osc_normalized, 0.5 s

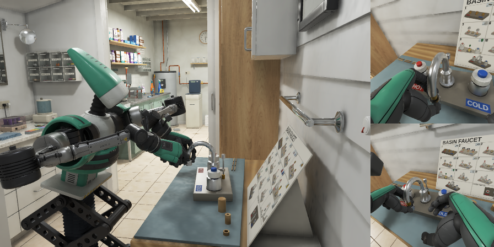R 450 -128 154, -14 69 -71, 98 19 -1, 45, tips 15 17 125, 24 77 125, 6 77 125, -10 40 66, -21 39 59. L 483 -10 116, 33 -27 -90, -69 -72 -3, 18, tips 15 -28 124, 24 -61 126, 7 -62 125, -10 -43 56, -22 -42 51. Base. Camera 713 -1161 470, -20 96 -17, 98 20 -2

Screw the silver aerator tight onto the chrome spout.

[0.000, 0.000, 0.000, 0.000, 0.000, 0.000, 0.07, 0.000, 0.000, 0.000, 0.000, 0.000, 0.000, 0.000, 0.000, 0.000, 0.000, 0.000, 0.000, 0.000, 0.000, 0.000, 0.011, 0.017, 0.029, 0.106, 0.087, 0.003, 0.94, 0.000, 0.000, 0.000, 0.000, 0.000, 0.000, 0.000, 0.000, 0.000, 0.000, 0.000, 0.000, 0.000, 0.000, 0.000, 0.000, 0.000, 0.000]
